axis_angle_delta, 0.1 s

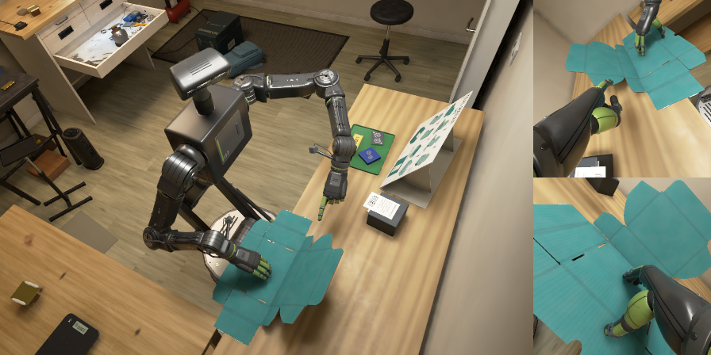R 326 -303 875, 3 2 -100, 97 25 3, 96, tips 16 -7 123, 21 106 124, 4 106 125, -13 107 122, -28 104 102. L 492 7 993, -1 4 -100, -14 99 5, 0, tips 26 -84 87, 27 -143 97, 5 -40 64, -9 -38 58, -21 -38 54. Base. Camera 751 -705 2138, -36 49 -79, 87 47 -11

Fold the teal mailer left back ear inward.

right position: -0.5 -0.1 -1.0; rotation: 0.03 1.00 0.02 3.0; gripper: 8.3; thumb: 0.0 0.1 0.0; index: 0.0 0.0 0.0; middle: 0.1 -1.1 0.2; ring: 0.0 0.0 0.0
left position: -0.5 0.2 -2.7; rotation: 0.66 0.10 0.74 4.0; thumb: 0.1 0.0 -0.1; index: 0.0 0.0 0.0; middle: 0.0 0.0 0.0; ring: 0.0 0.0 0.0; little: 0.0 0.0 0.0
base: 0.0 0.0 0.0
